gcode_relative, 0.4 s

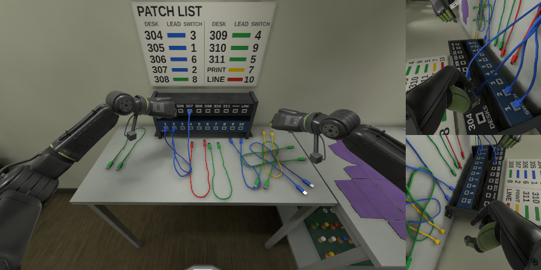R 587 -307 967, 71 -26 -65, 34 94 0, 15, tips 15 25 125, 15 67 126, 6 43 74, -10 40 66, -22 39 60. L 651 140 982, 77 -1 -64, 1 100 -1, 0, tips 16 -39 123, 17 -55 125, 7 -44 66, -10 -42 58, -22 -41 53. Base. Head 0 42. Camera 106 -1 1350, 75 0 -67, 0 -100 0

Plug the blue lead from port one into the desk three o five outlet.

T1 G91 G1 X-7.6 Y-4.4 Z-51.3 A-1.5 B-4.8 C8.4 S14.9
T2 G91 G1 X-36.5 Y21.8 Z29.8 A-0.3 B0.6 C4.7 S17.0
T2 M100 (thumb) -0.8 8.8 0.8
T2 M100 (index) -1.2 -9.4 0.7
T2 M100 (middle) 0.0 1.3 1.9
T2 M100 (ring) 0.1 1.0 2.6
T2 M100 (little) 0.0 1.0 3.4
